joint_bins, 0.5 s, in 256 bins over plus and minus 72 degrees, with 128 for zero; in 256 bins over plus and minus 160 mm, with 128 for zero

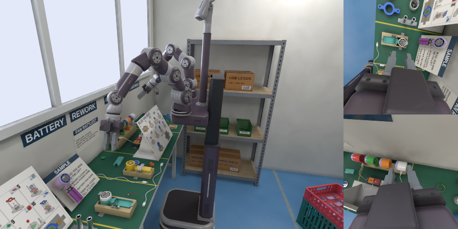R joints 18 6 37 112 -63 -29 31, 490 -223 316, 66 25 -71, 35 -94 0, 36. L joints 55 36 4 96 -21 28 52, 318 617 301, 3 33 -94, 100 -2 2, 27. Torso joints 835. Base. Camera -110 1337 744, 19 -92 -33, -98 -20 2

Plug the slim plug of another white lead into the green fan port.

128 128 128 128 128 128 128 96 148 147 138 133 153 87 82 73 128 128 128 128
